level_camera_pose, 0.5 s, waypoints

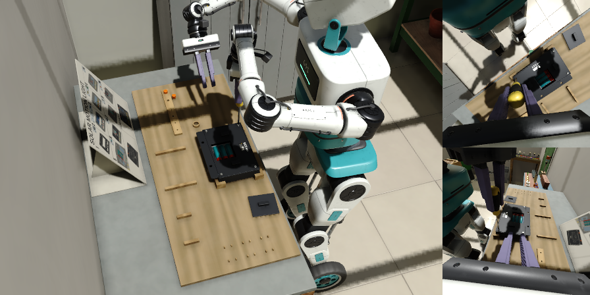R -38 1264 1362, 21 64 -74, -96 0 -28, 20. L 68 1246 1286, 0 100 0, -22 0 -98, 33. Base. Camera 2312, 0 76 65, 100 0 0
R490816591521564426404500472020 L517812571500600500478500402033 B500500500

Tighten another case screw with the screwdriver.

L517810571500600500509500400000
